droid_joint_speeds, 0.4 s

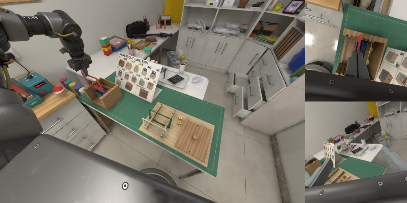R joints -39 57 65 132 -38 16 -88, 414 -438 383, 83 56 -7, 54 -83 -15, 110. L joints 130 53 -144 81 -75 10 9, 525 613 258, 7 27 -96, 98 -19 2, 1. Torso joints 705. Base. Head 18 49. Camera 124 24 644, 62 20 -76, 31 -95 0

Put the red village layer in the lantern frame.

[0.00, 0.00, 0.00, 0.00, 0.00, 0.00, 0.00, 0.00, -0.08, 0.02, 0.05, 0.01, 0.01, -0.10, 0.02, 1.00, -0.001, 0.000, 0.000, 0.000, 0.00, 0.00]
